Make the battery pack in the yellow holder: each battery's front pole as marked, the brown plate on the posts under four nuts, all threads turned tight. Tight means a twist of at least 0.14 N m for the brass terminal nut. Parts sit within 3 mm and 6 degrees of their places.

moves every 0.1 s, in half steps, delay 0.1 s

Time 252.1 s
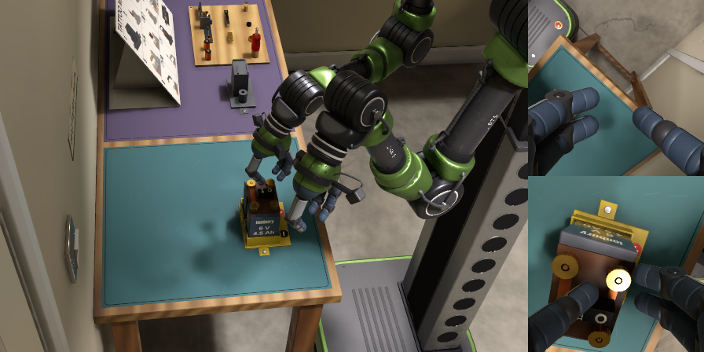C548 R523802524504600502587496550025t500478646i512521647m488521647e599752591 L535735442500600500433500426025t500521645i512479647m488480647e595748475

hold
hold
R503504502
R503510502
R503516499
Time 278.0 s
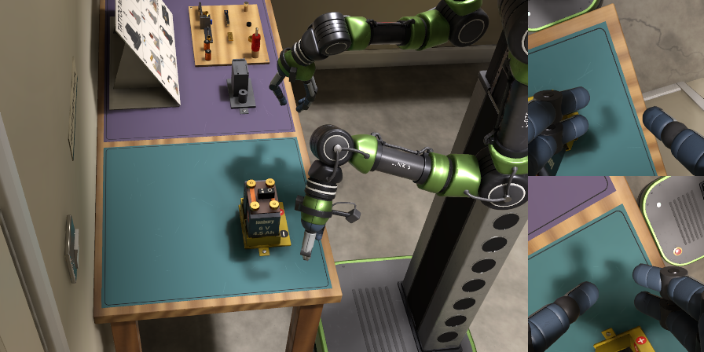C548 R536795580500600500597500476025t500478646i512521646m488521646e633747607 L543795473500600500473500404039t500529646i512472646m488472647e633751485

done
